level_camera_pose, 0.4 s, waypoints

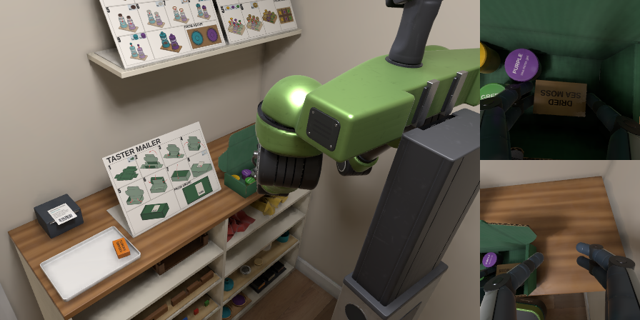R 260 831 1452, -41 82 40, 70 0 71, 49, tips 0 -34 146, 12 33 147, -12 33 146. L 160 960 1321, -27 93 26, 69 0 72, 77, tips 0 47 146, 12 -49 147, -12 -45 146. Base. Camera 1845, 4 56 83, 100 -6 0
R565708613459582540570500571049t500500500i500500500m500500500 L540740580473593526569500572077t500500500i500500500m500500500 B500500500

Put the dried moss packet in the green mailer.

R565708613459582540570500571050 L540736580473593526569500572089t500507499i500499500m500488500
